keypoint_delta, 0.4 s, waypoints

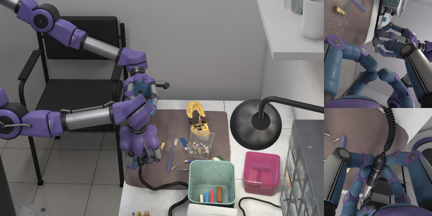R -95 1119 1302, 0 96 28, -91 -12 40, 21, tips 0 -22 175, 25 7 177, 4 19 174, -17 -14 172. L -89 1060 1486, 13 30 -95, 84 -54 -6, 28, tips 0 32 187, 16 0 138, 0 -16 138, -15 0 138. Camera 1186, -1 57 82, 100 2 0

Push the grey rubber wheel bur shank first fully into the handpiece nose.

R501498501487499506513503493t498522486i462473471m500469477r531531476 L500500500486509501515490499t500492495i489500502m500510503r511500502
